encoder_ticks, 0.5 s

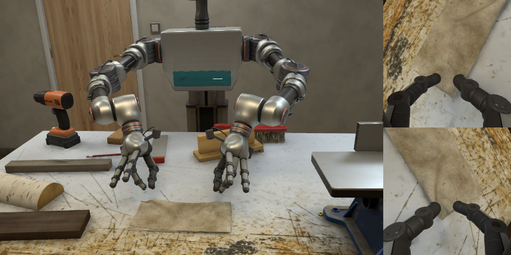R joints 80 16 -83 41 -93 46 -137, 844 -87 64, 55 34 -77, 81 -43 39, 16, tips 0 -18 144, 23 103 129, 0 16 146, -23 103 129. L joints 80 19 -81 42 -93 47 -139, 846 115 64, 55 -33 -77, -81 -43 -39, 16, tips 0 18 145, 23 -103 129, 0 -16 147, -23 -102 129. Torso joints 724. Base. Camera 1655 157 535, -93 -13 -35, -12 99 -4
2964,2232,1101,2517,987,2574,492,16,0,-18,144,23,103,129,0,16,146,-23,103,129,2955,2262,1121,2526,993,2583,461,16,0,18,145,23,-103,129,0,-16,147,-23,-102,129,724,0,0,2048

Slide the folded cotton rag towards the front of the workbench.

3004,2253,1053,2609,876,2562,968,17,0,-18,145,23,102,129,0,16,146,-23,102,130,2993,2287,1074,2623,878,2565,938,17,0,18,145,23,-102,129,0,-17,147,-23,-103,129,724,0,0,2048
